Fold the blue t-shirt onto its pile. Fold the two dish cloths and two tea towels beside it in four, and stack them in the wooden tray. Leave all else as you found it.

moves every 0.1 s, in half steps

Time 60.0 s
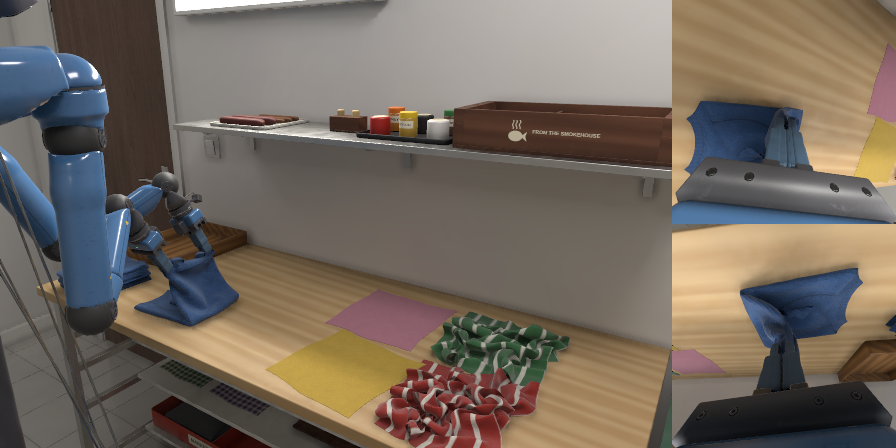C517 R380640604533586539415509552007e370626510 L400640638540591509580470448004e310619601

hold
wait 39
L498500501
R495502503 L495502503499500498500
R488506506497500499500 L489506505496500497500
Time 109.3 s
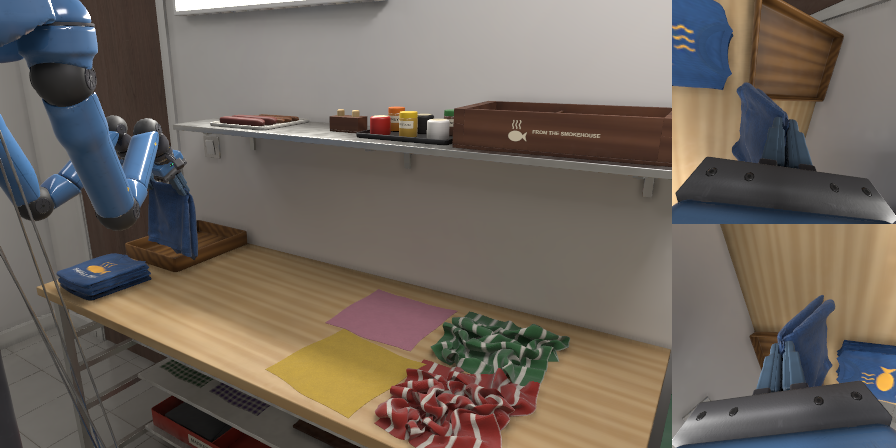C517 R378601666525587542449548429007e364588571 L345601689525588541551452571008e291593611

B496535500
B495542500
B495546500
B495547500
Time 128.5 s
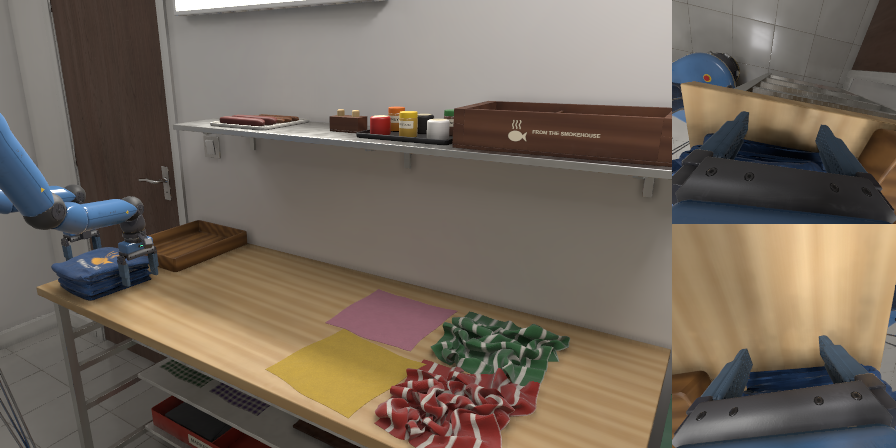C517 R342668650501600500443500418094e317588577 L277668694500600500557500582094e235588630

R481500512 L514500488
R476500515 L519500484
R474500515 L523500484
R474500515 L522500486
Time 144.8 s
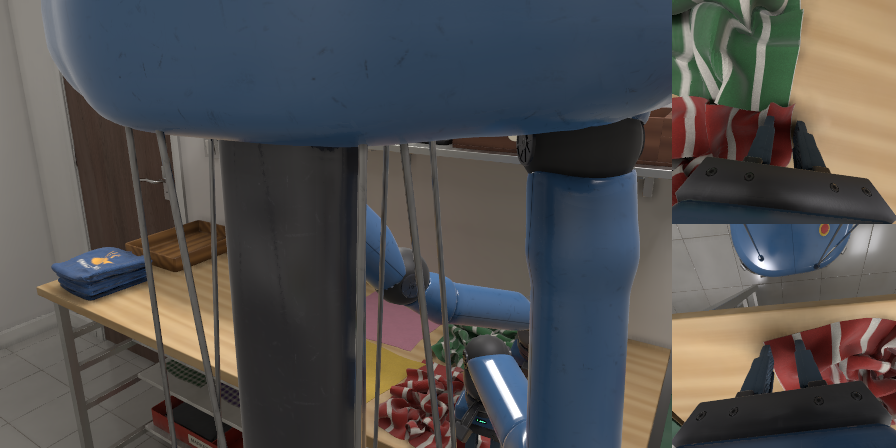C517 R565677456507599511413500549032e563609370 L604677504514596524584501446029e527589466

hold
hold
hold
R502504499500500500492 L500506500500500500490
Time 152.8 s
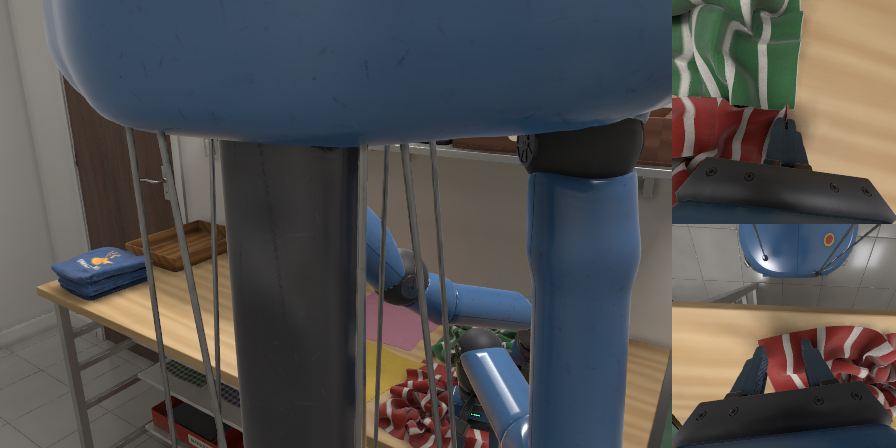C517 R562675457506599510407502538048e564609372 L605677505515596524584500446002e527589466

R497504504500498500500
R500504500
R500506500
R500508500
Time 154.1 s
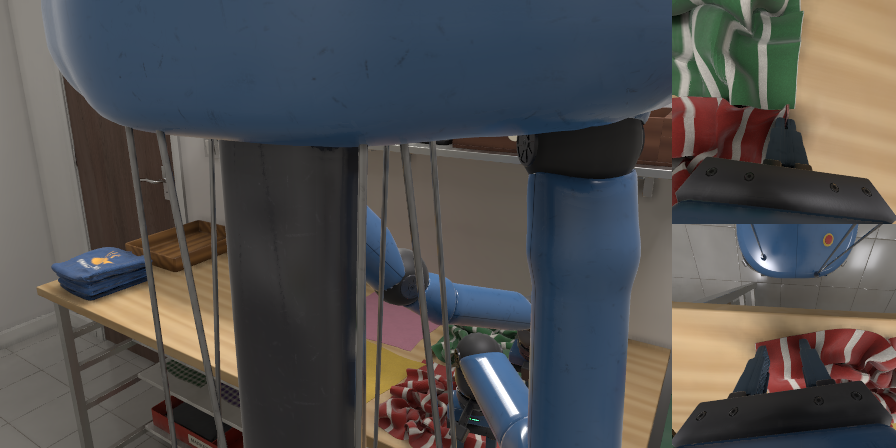C517 R561677457506599511407501537043e563609372 L605677505515596524584500446002e527589466

hold
R502504499500500500493
hold
hold
hold
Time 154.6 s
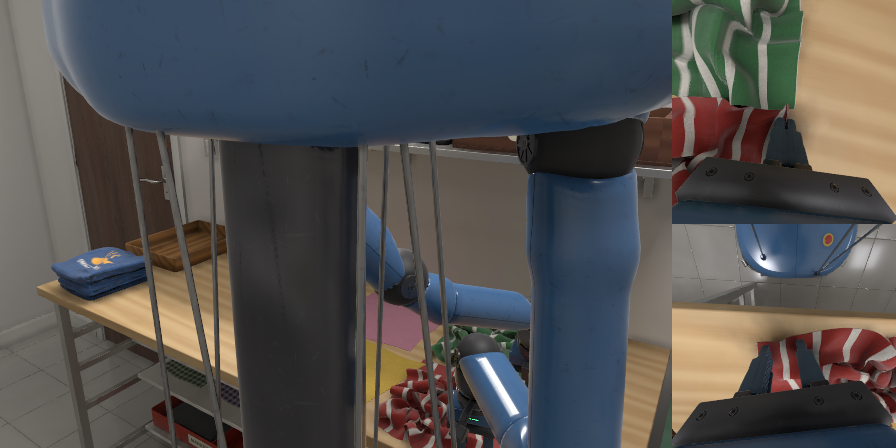C517 R561677457505599511407501537035e563609372 L605677505515596524584500446002e527589466

R502504499499500498494
hold
hold
hold
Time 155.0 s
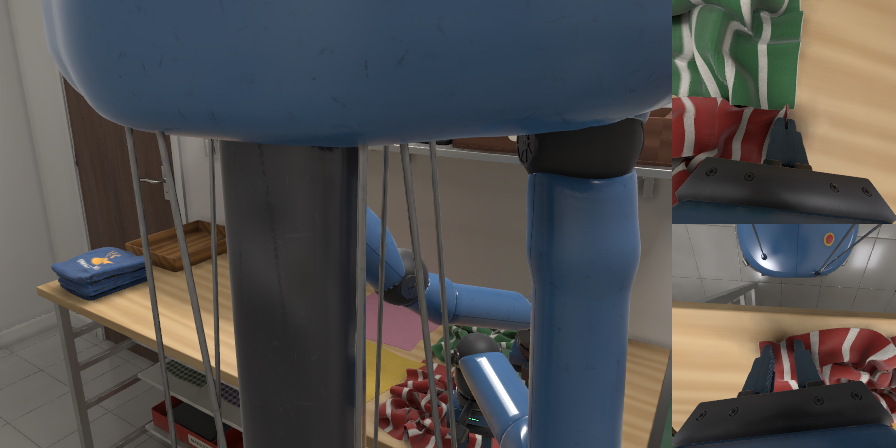C517 R561677457506599511407502537029e564609372 L605677505515596524584500446002e527589466

R502504499500500500494
hold
hold
hold
R501504497497500499494
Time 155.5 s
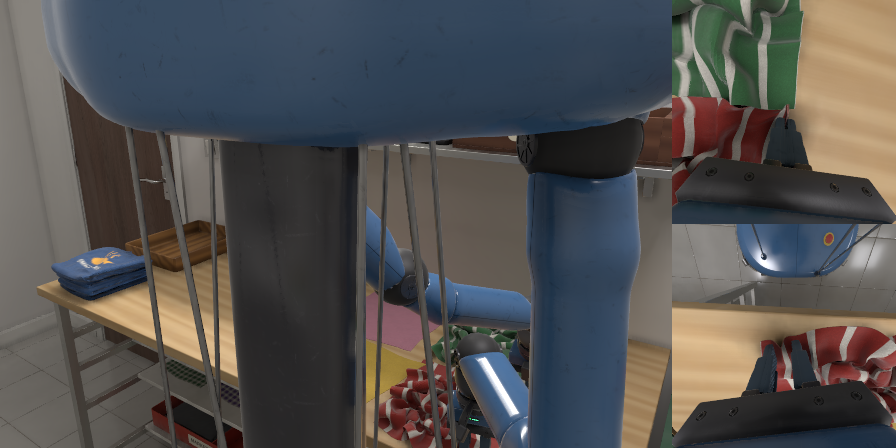C517 R561677457506599511407502537023e564609372 L605677505515596524584500446002e527589466

hold
R500504500500500500500
hold
R502504499500500500494
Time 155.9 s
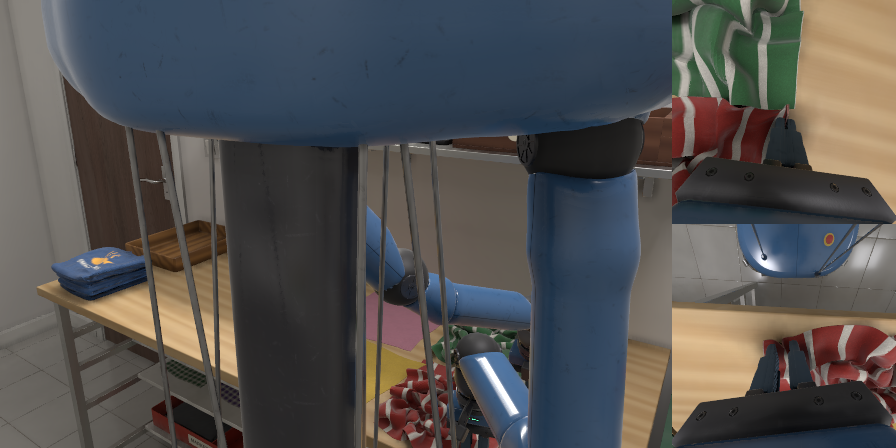C517 R561677457506599510407502537012e564609372 L605677504515596524584500446002e527589466

hold
hold
hold
R502504499500500500496
hold
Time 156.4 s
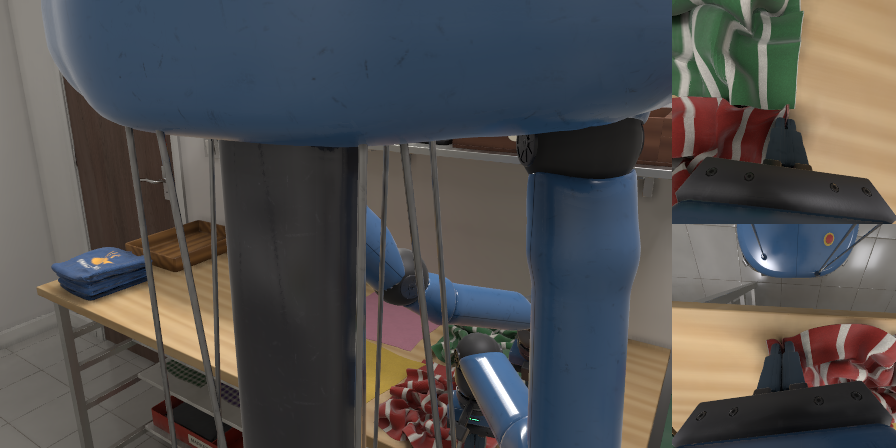C517 R562677457506599511407502537006e563609372 L605677504515596524584500446002e527589466

hold
hold
R499504498499500498495
hold
R500504500498500501500
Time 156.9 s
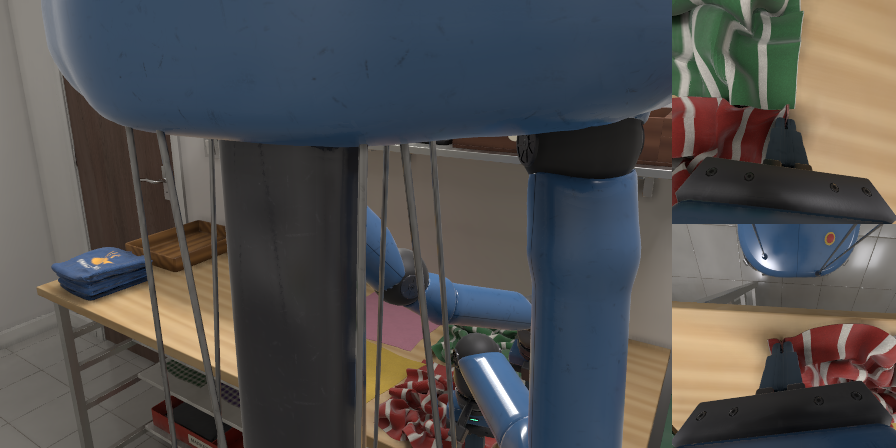C517 R561677457507599511407502537003e564609372 L605677505515596524584500446002e527589466

hold
hold
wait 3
R502500499 L497502499
R502486499e499482498 L497490499e501482502
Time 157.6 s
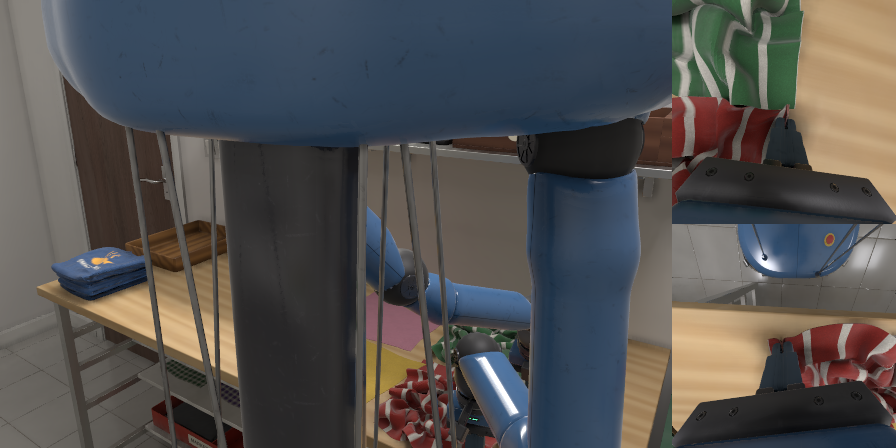C517 R562677457506599510407502537003e564609372 L605677504515596524584500446002e526590466

R500468500e500464500 L498470501e503462501
R498456501e500456500 L500454500e500456500
R499454498e501458497 L497452499e497462499
R499456498e501460497 L497458499e497460499
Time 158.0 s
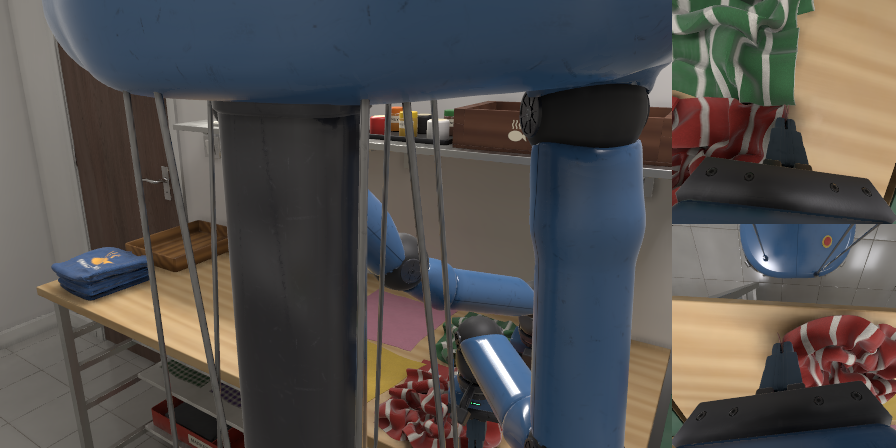C517 R562668457506599510407502537003e564601372 L605668505515596523584500446002e526581466

R499470498e500462500 L499470498e505456502
R500488500 L500486500e505472502
Le503494501
hold
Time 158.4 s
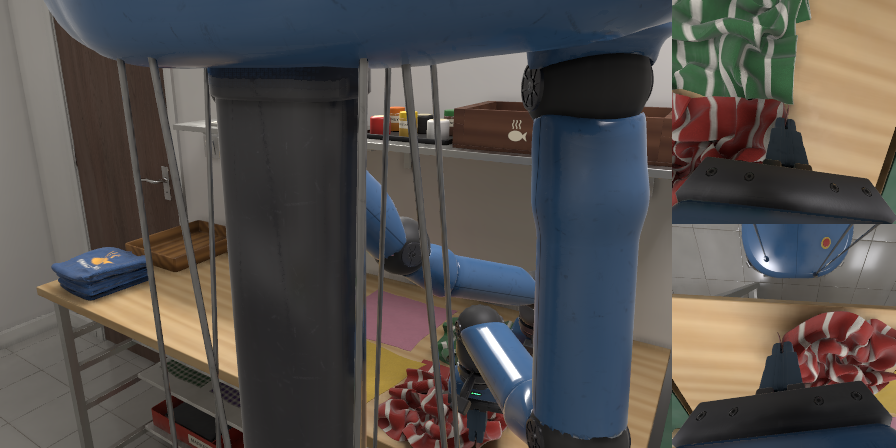C517 R562665457506599510407502537003e564596372 L604664504515596523584500446002e527575466

hold
hold
R502490495504500500500 L498486501502500499500
R504480491508502498500 L497474504504498498500
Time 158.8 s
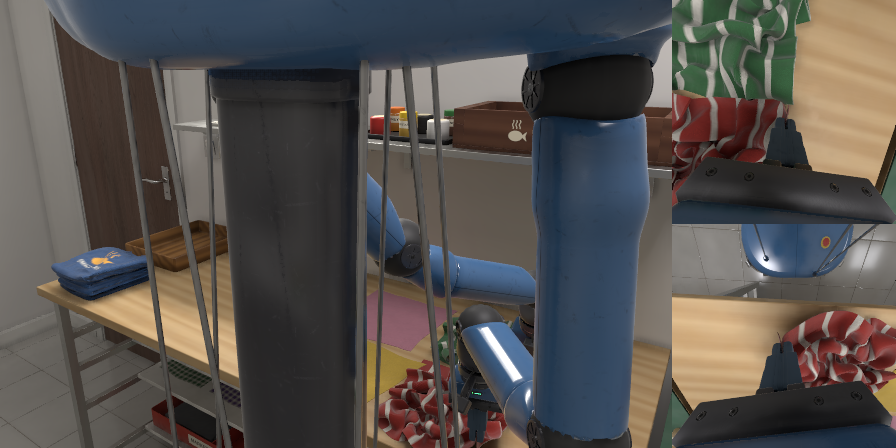C517 R562664457506599511407502537003e564596371 L604663505515596524584500446002e526577466

R510470488514502497500 L495462507504494495500
R514460484518502495500 L493452513504492494500
R524450481519500493500 L489446517503486492500
R533442481520494492500 L483442524501480488500
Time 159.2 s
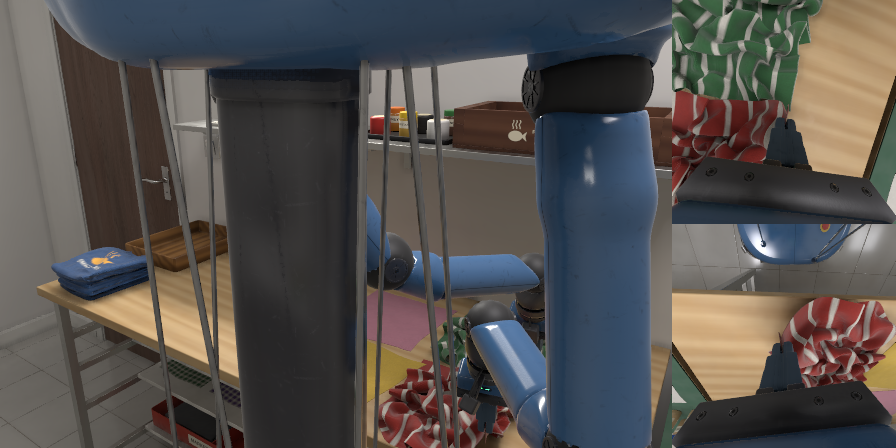C517 R565655454510597523407500538003e564593360 L603653507518595527588498452002e519582464

R540438482521488489500 L481442532500478487500
R545438482520486485500 L478446536499478485500
R545440482517484485500 L474450536499478485500
R543444483517482485500 L472454532499476485500
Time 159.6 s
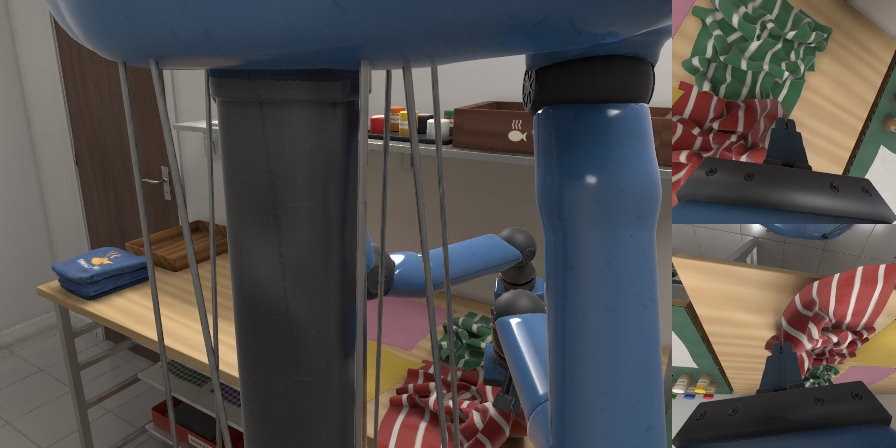C517 R574643450514592537405503530003e558587347 L598642514523593530593488465002e511586464

R541450483514482484500 L470458529498476487500
R539456484509482482500 L468460525498476487500
R539460489504480482500 L466462522498476487500
R539464493503480480500 L466466522498478487500
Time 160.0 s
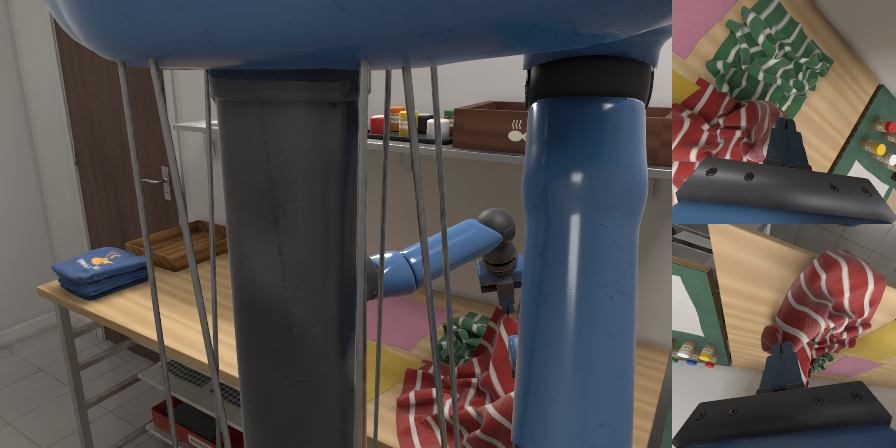C517 R584631446519586548402514514003e546583343 L590631521527590533596477485002e504589464

R539466498503480480500 L466466522499478485500
R540470500502478481500 L463468519499476485500
R539470502501478479500 L463470519498476487500
R539470505501480479500 L464470518498476487500
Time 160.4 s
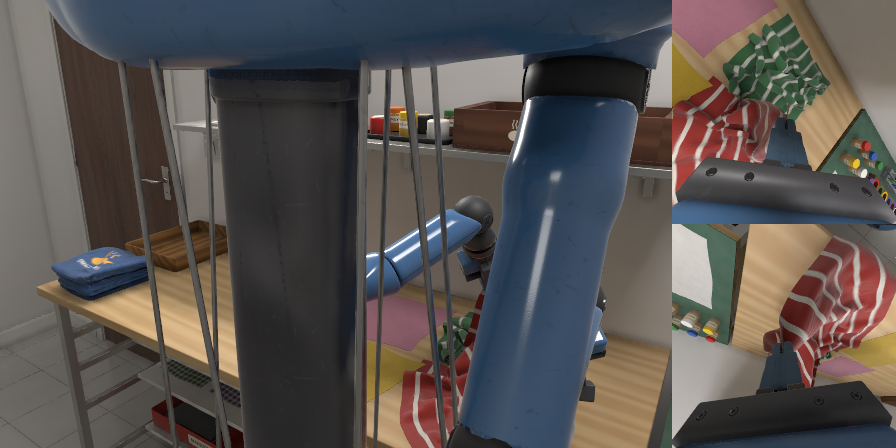C517 R592625446523582552404527501003e535583348 L583625524531588537594467501002e498592463

R540470509502480481500 L465470516498476487500
R541472510503478480500 L464470514498476487500
R538472512503478480500 L465470516498476487500
R536470513502480481500 L467470515500478487500
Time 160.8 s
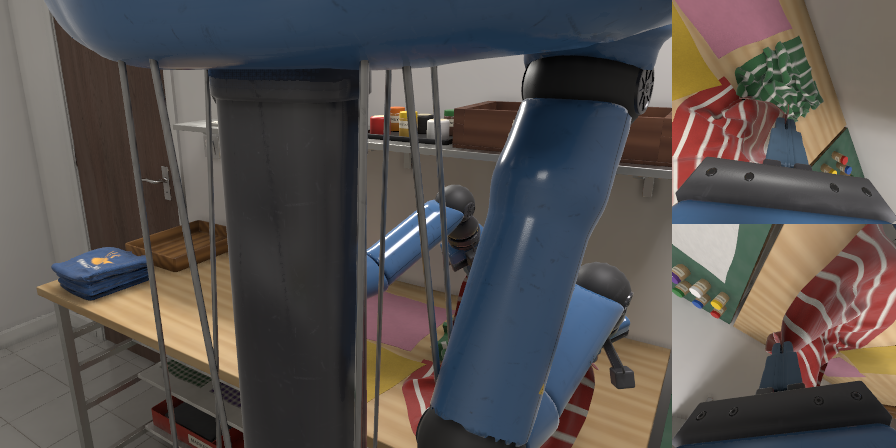C517 R601618448526577559411543484003e531586357 L575617529532585542588457520002e493594462

R534468514499482480500 L467468510499478485500
R534468514496482479500 L466468508501478484500
R536466518495482478500 L467466506503480483500
R537466519495484478500 L465468502502480481500
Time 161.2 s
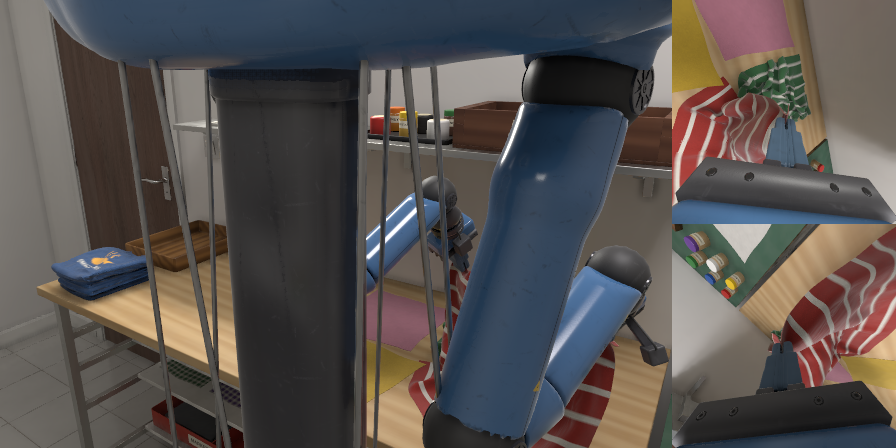C517 R608611451529574561420554473003e534590365 L568611530535581547579448532002e487595459

R537468524493484477500 L465468498502480481500
R538468526493484477500 L464466496503480483500
R537468528495484478500 L463466494503480483500
R539466532495484478500 L461468491502480481500
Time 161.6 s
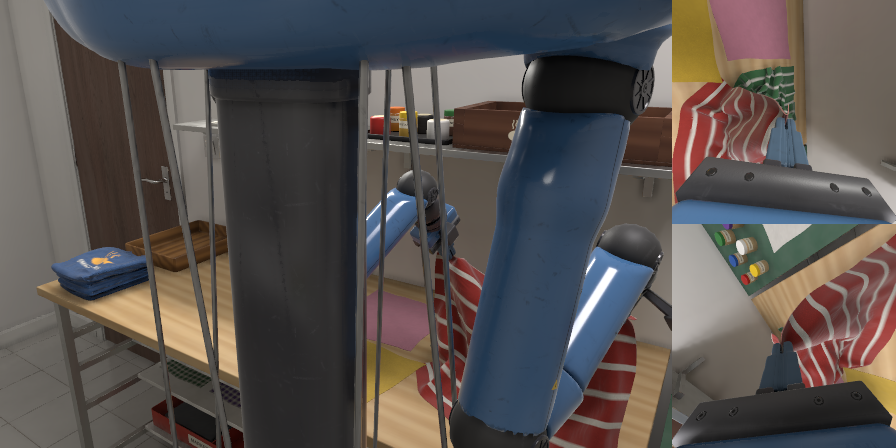C517 R618603457535571562437566460003e543594372 L559603530538575554563436544002e481597454

R538466534494484479500 L460468487502480481500
R538466534494484479500 L461468486503480483500
R533470533496486479500 L467472488501482484500
R526476529496488484500 L474478489500486487500
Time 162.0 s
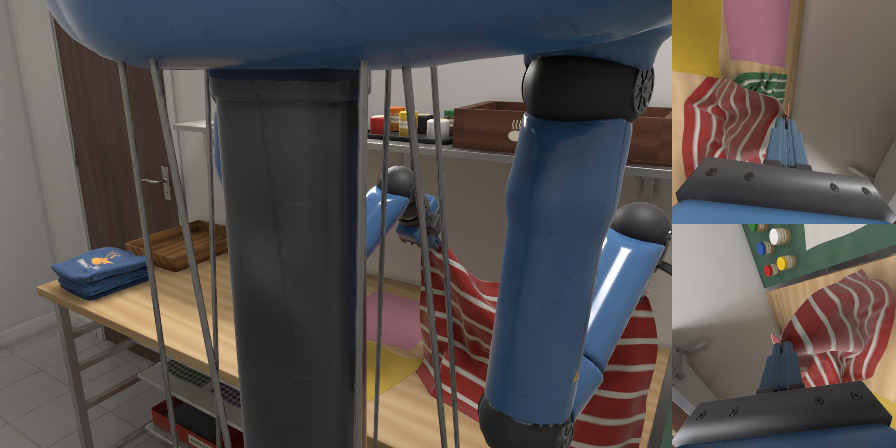C517 R626596465538568563453573450003e553597381 L551596527540569561546428551002e474597449

R520482521498492487500 L479484490500490491500
R514486515498494492500 L485488492502494495500
L493494495501496497500
R501498502 L499498498
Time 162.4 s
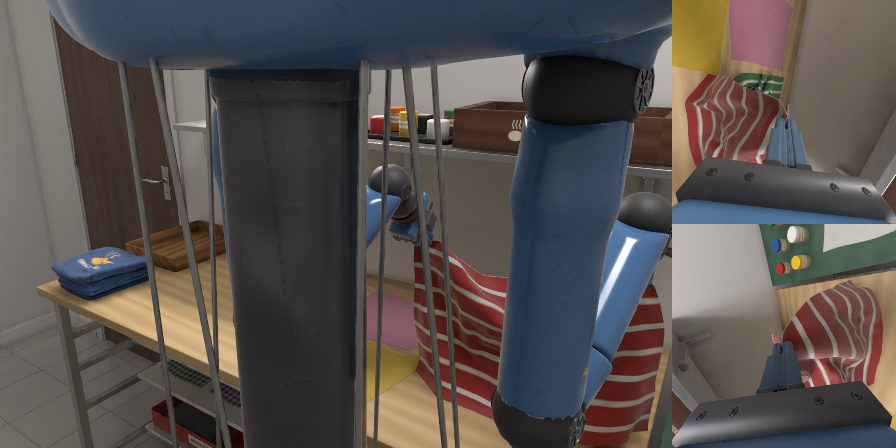C517 R629593469539566564461575447003e557597385 L547593525540566563539425553002e471598446

hold
hold
hold
hold
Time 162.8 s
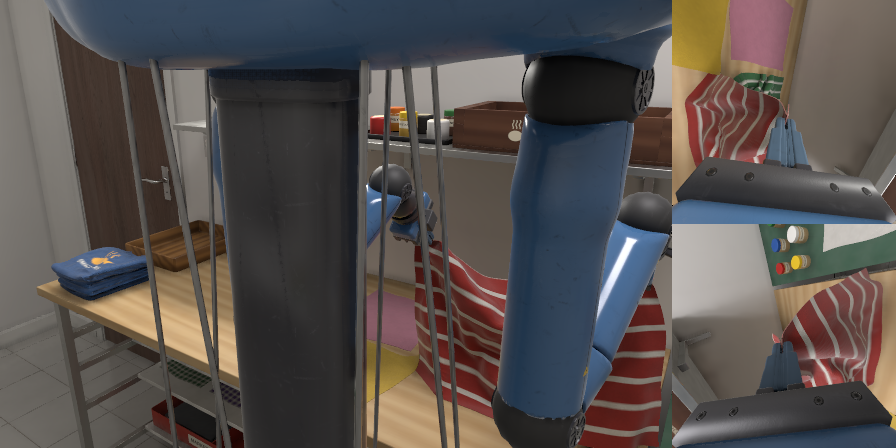C517 R629593469539566564460575447003e557597385 L547593525540566564539425554002e471598447

hold
hold
hold
hold
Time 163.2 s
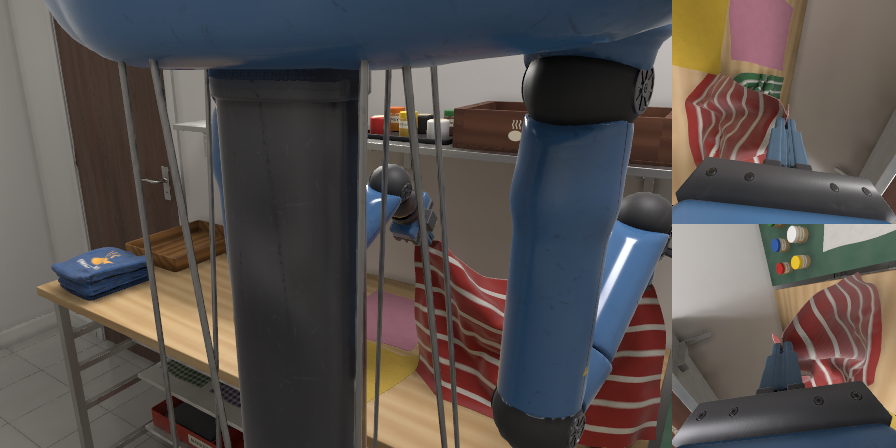C517 R629593469539566564460575447003e557597385 L547593525540566564539425554002e471598447

hold
hold
hold
hold
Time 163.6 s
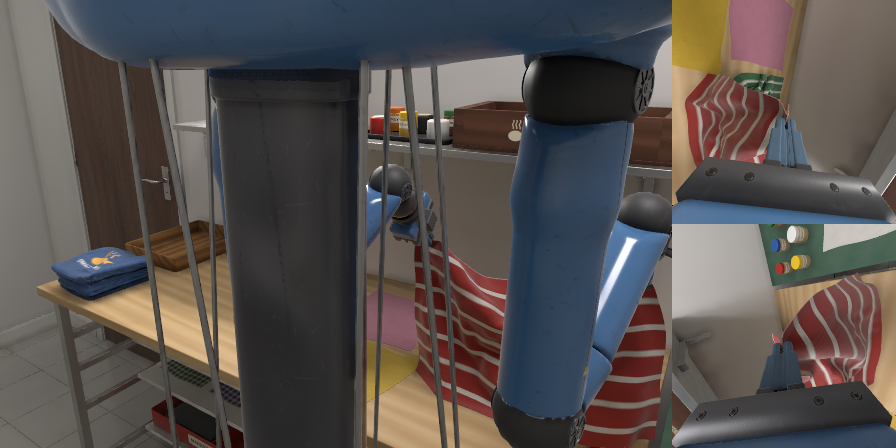C517 R629593469539566564460575447003e557597385 L547593525540566564539425554002e471598447

hold
hold
hold
hold
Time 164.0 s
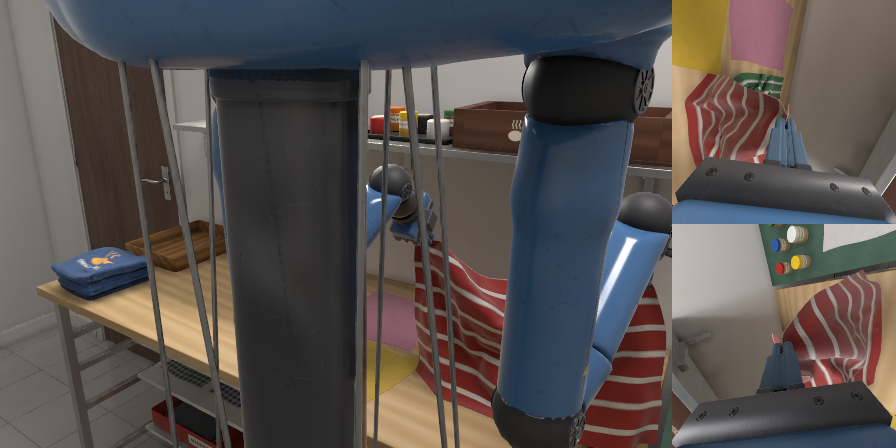C517 R629593469539566564460575447003e557597385 L547593525540566564539425554002e471598447

hold
hold
hold
hold
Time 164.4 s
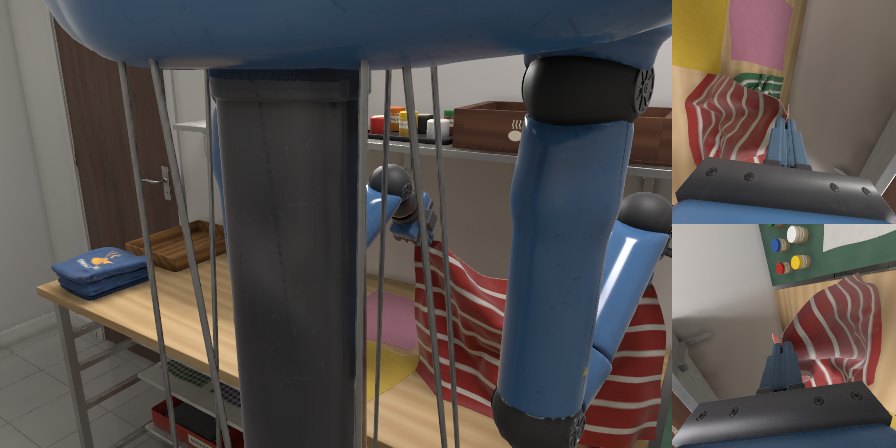C517 R629593469539566564460575447003e557597385 L547593525540566564539425554002e471598447

hold
hold
R504492498503500496500 L501492502502500499500
R512484496504500495500 L502484504505500497500
R518478495506500495500 L504476507506500495500
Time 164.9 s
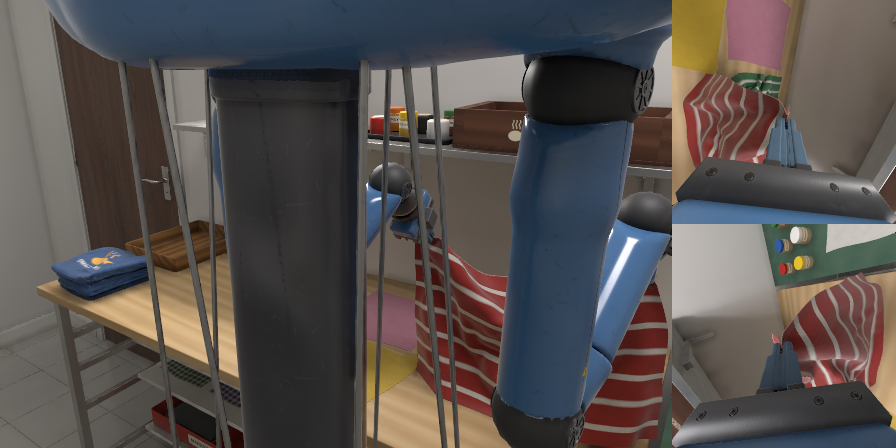C517 R630592468540565565462576448003e557597385 L547592526540565565539424552002e471598447

R524470494508500494500 L505470509508500494500
R529460496511500495500 L505462511512500494500
R535454493514500493500 L506456512514500493500
R537452492513500491500 L506452512513500491500
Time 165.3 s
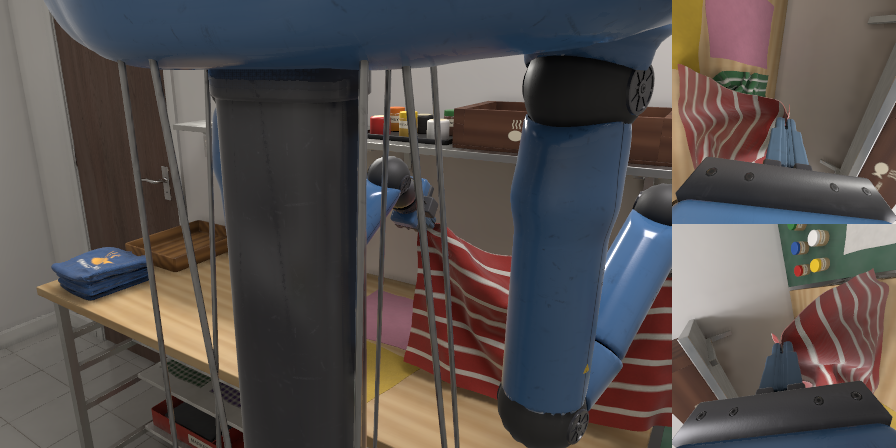C517 R637584467543557570465582454003e560597388 L549584528543557570535418545002e472598448

R537452492513500491500 L505452513513500491500
R530460493512500492500 L505458513512500492500
R526466493510500493500 L505466509511500495500
R518474495508500494500 L503474505509500495500
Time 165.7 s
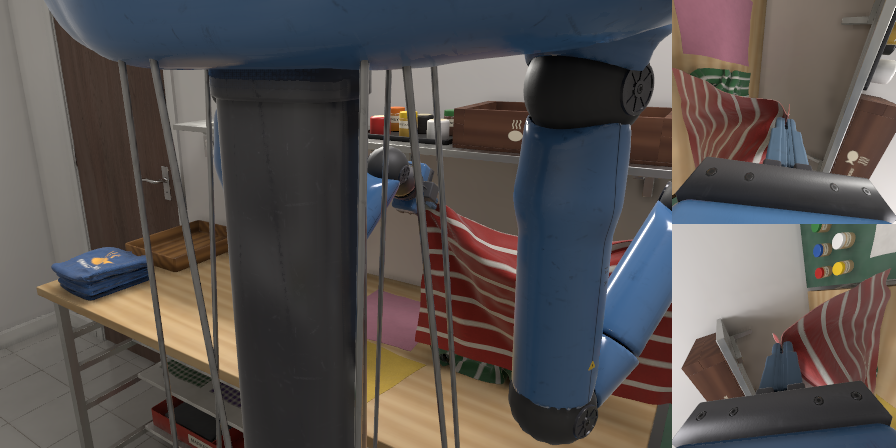C517 R644574466546548575470587462003e564598391 L550574531546548574530412538002e474597449

R513482498506500495500 L502482504
R506490499 L501490502
L500496500502500499500
hold
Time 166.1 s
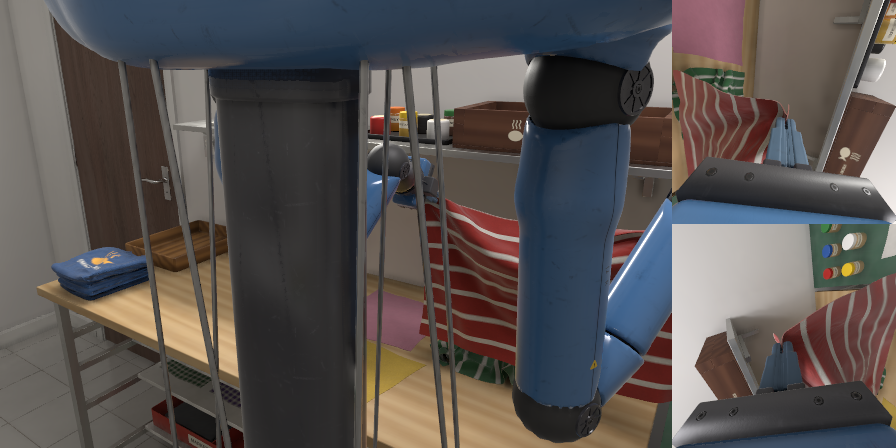C517 R646572465547545576472589464003e565597391 L550572531547546575529411536002e475597450

R499500498
hold
hold
hold
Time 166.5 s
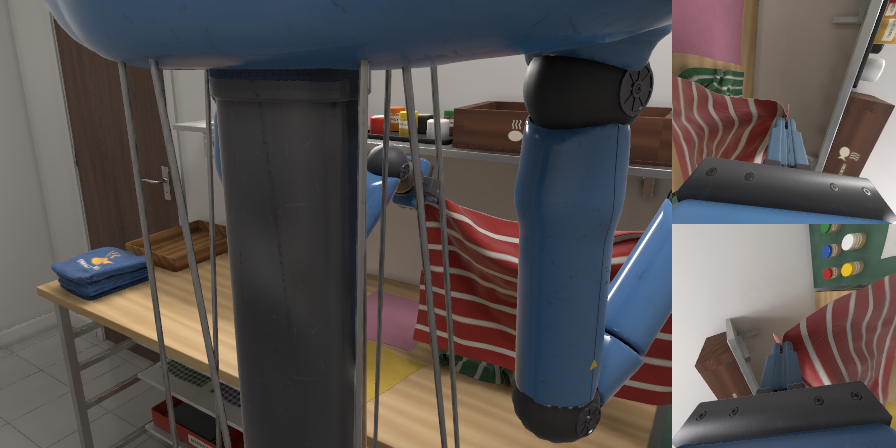C517 R646572465547545576472589464003e565597391 L550572531547545576529411536002e475597450

hold
hold
hold
hold
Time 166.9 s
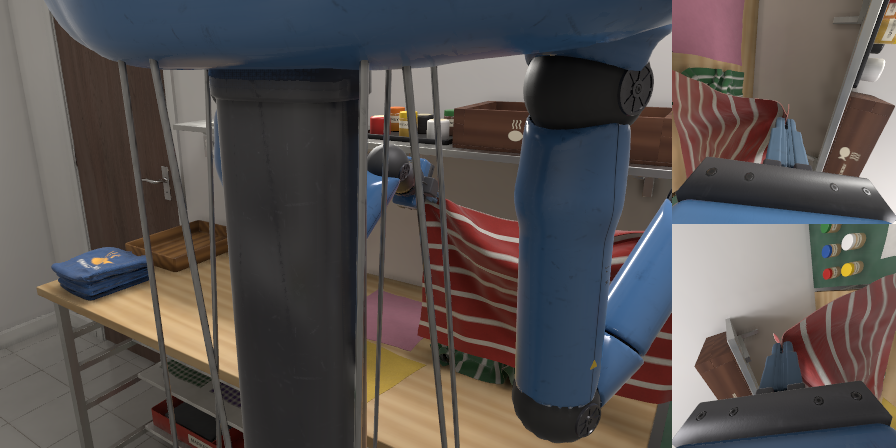C517 R646572465547545576472589464003e565597391 L550572531547545576529411536002e475597450

hold
hold
hold
hold
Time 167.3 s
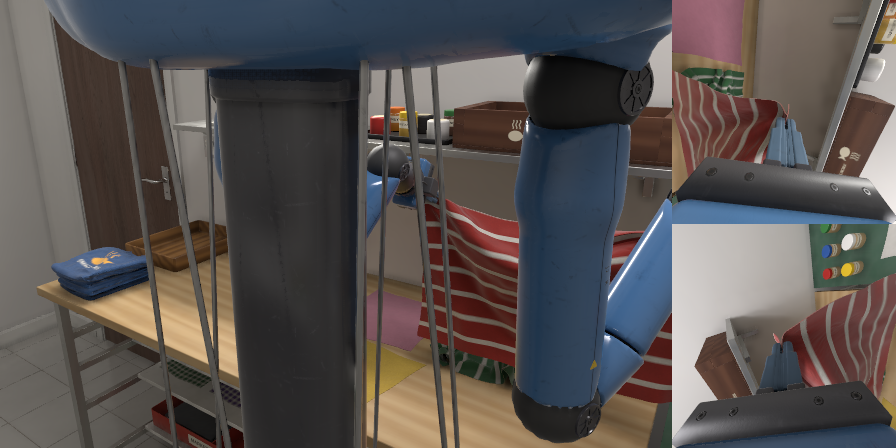C517 R646572465547545576472589464003e565597391 L550572531547545576529411536002e475597450

hold
hold
hold
hold
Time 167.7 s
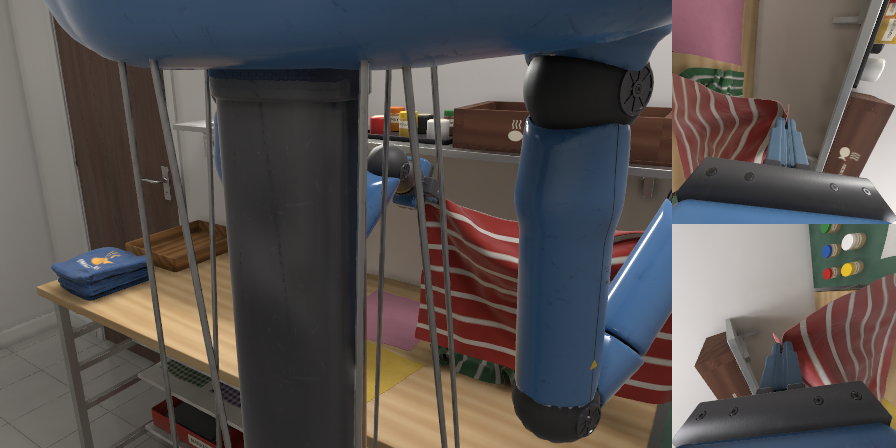C517 R646572465547545576472589464003e565597391 L550572531547545576529411536002e475597450

hold
hold
hold
hold
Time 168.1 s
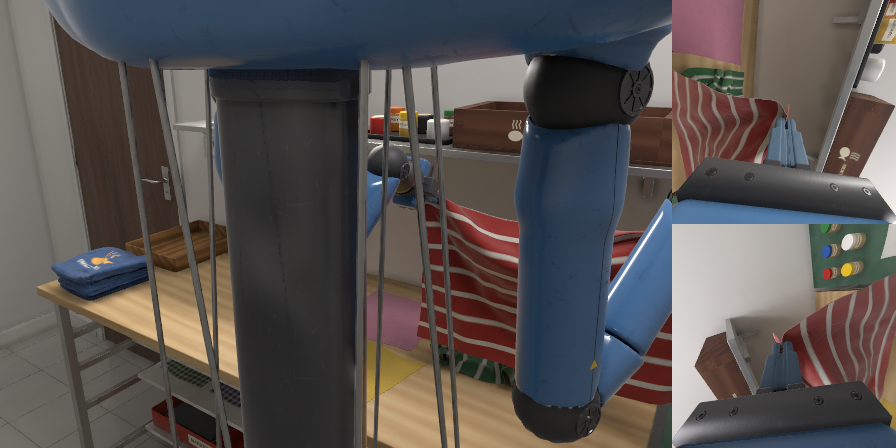C517 R646572465547545576472589464003e565597391 L550572531547545576529411536002e475597450

hold
hold
hold
hold
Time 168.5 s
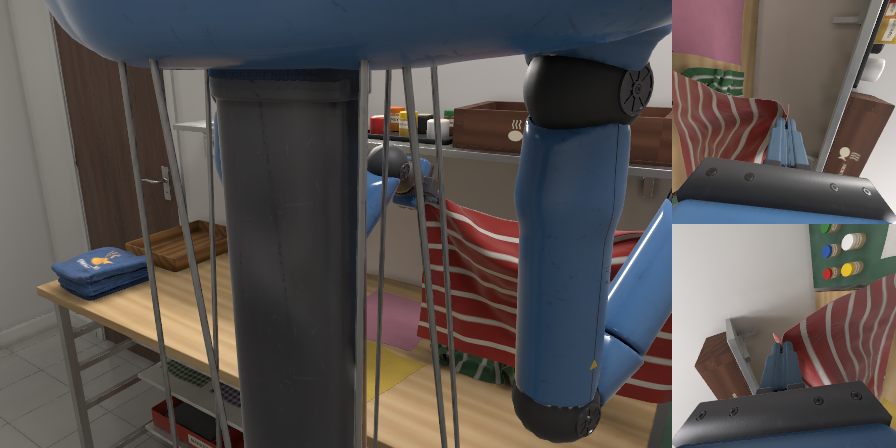C517 R646572465547545576472589464003e565597391 L550572531547545576529411536002e475597450

hold
hold
hold
hold
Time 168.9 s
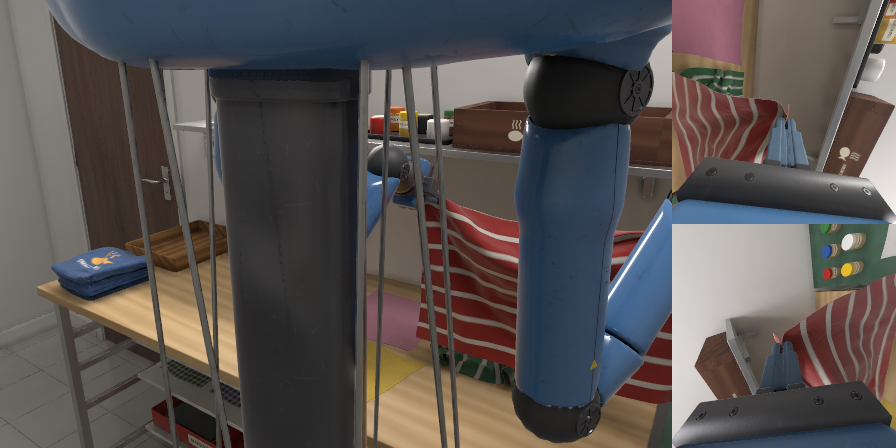C517 R646572465547545576472589464003e565597391 L550572531547545576529411536002e475597450

hold
hold
hold
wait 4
B500502500
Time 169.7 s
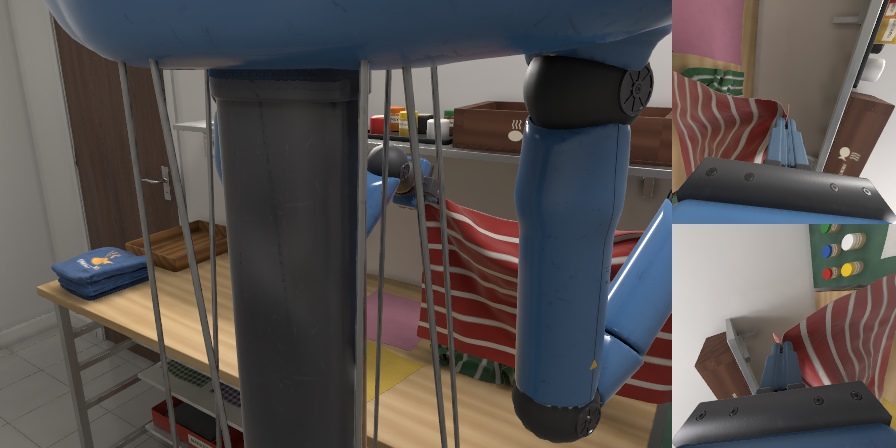C517 R646572465547545576472589464003e565597391 L550572531547545576529411536002e475597450

B499506500
B498510500
R496498502500500500500 B497514500
B497517500
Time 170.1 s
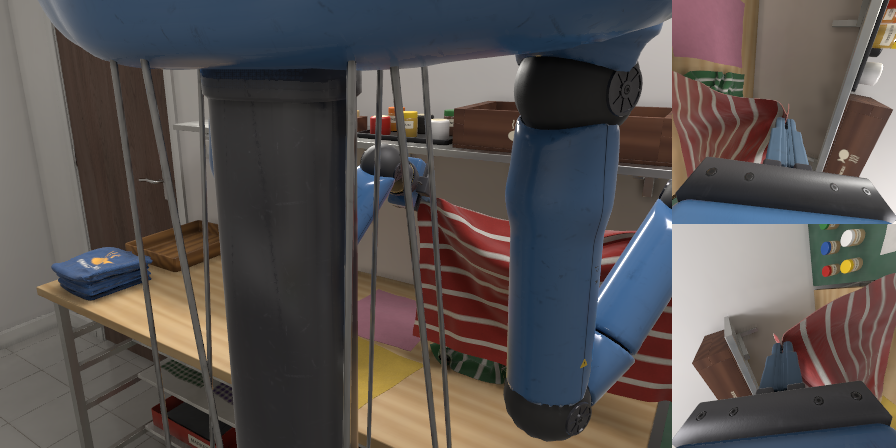C517 R642572467547545576472589464003e561597392 L547572532547546576529411536002e471597451

B497521500
B496525500
R498498501 B495528500
B495530500
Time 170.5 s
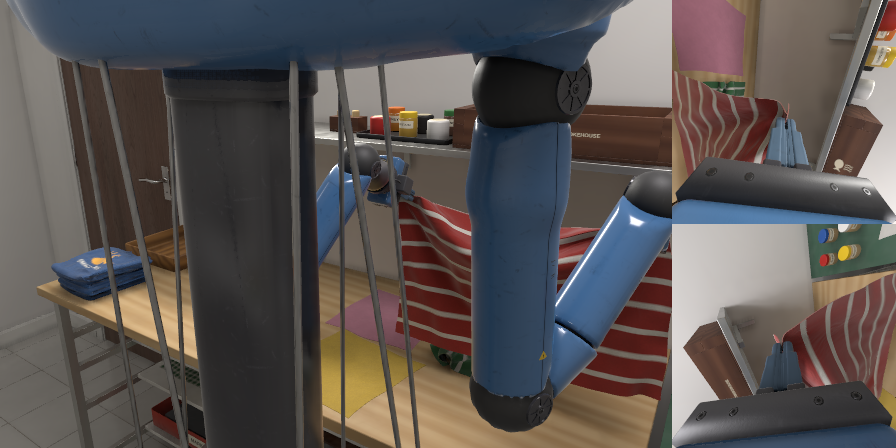C517 R632572471547545576472589464003e551597397 L537572537547545576529411536002e461597455

B495533500
B494537500
B493540500
L496500502 B493542500
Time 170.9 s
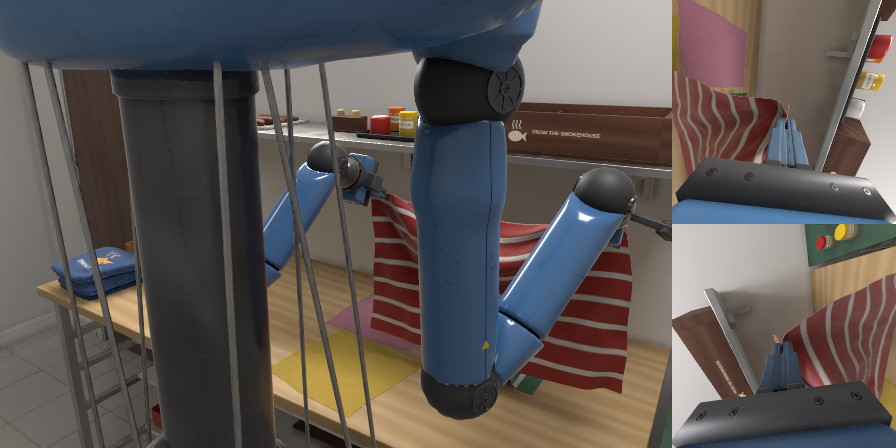C517 R617572477547545576472589464003e536597403 L522572543547545576529411536002e446597461

B493544500
B492547500
B492549500
B492551500
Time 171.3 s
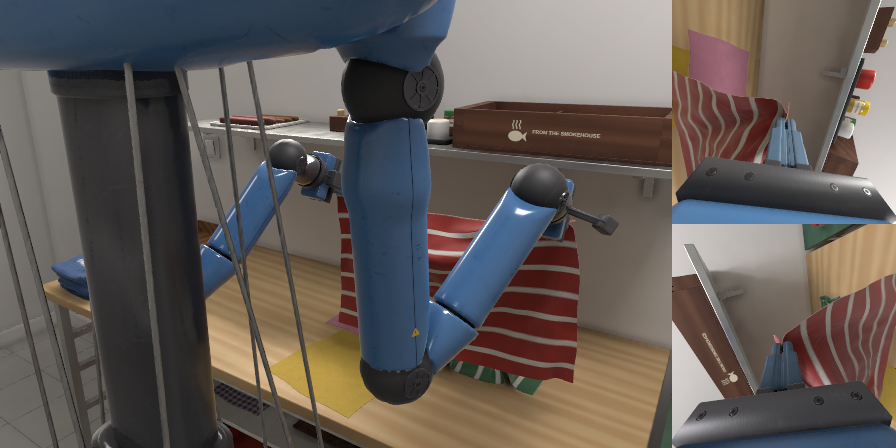C517 R597572485547545576472589464003e517597411 L502572551547545576529411536002e426597470

B492552500
B491554500
B491555500
B491556500
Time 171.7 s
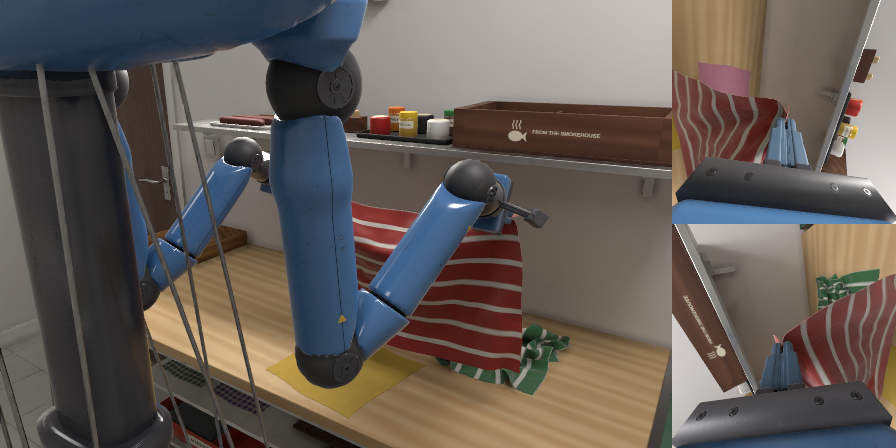C517 R578572494547545576472589464003e494597421 L482572560547545576529411536002e404597479

B490556500
B490557499
B491557499
B491557500
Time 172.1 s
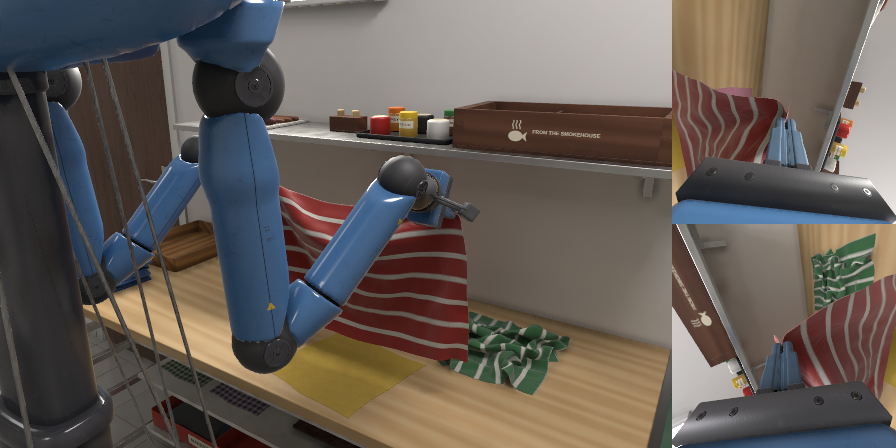C517 R551572504547545576472589464003e470597430 L456572570547545575529411536002e380597489

B490556501
B490556500
B491555500
B491555500
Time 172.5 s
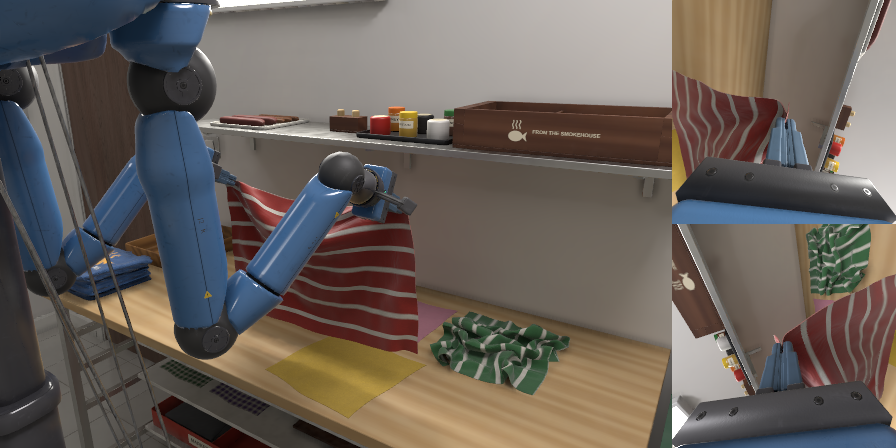C517 R530572513547545576472589464003e447597440 L435572579547545575529411536002e356597499

B491553500
B492551500
B492550500
B492548500
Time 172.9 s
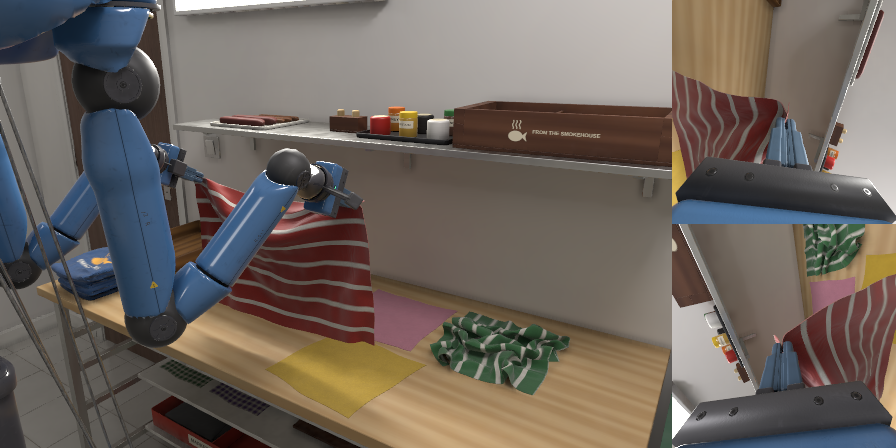C517 R505572524547545576472589464003e425597449 L410572590547545575529411536002e334597508

B492546499
B493543500
B493541500
B494538500
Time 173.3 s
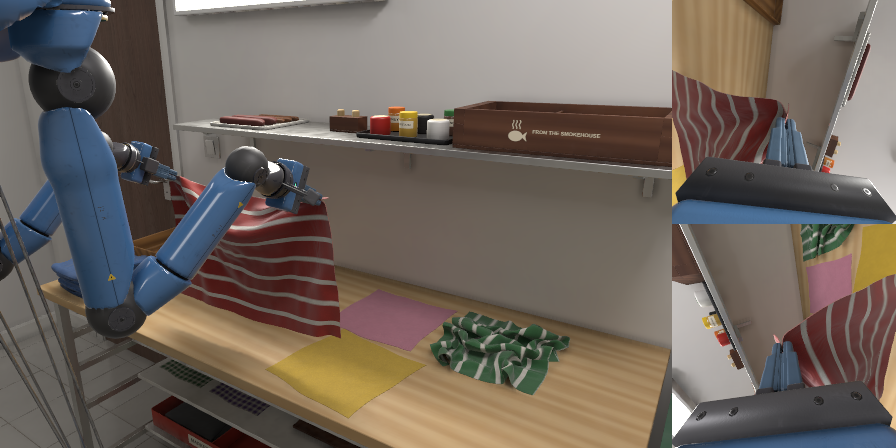C517 R487572531547545576472589464003e406597457 L391572597547545575529411536002e316597515

B494535500
B495533500
B495530500
B496526500
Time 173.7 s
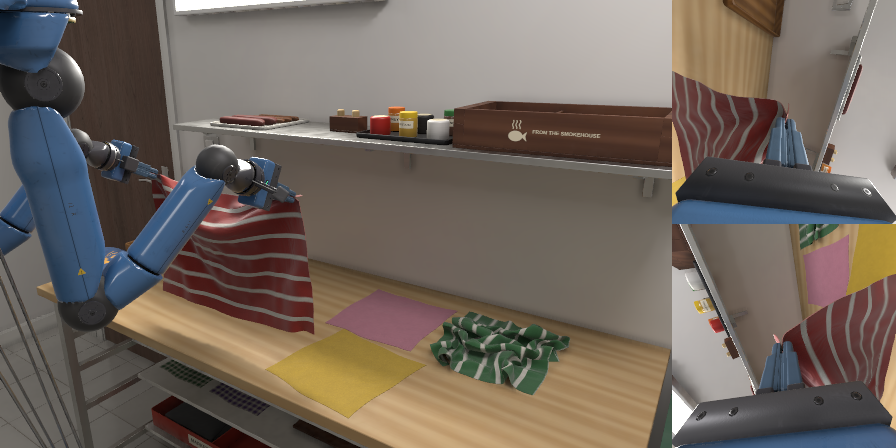C517 R473572537547545576472589464003e393597463 L378572603547545575529411536002e302597521

B496522500
B497519500
B498515500
B498511500
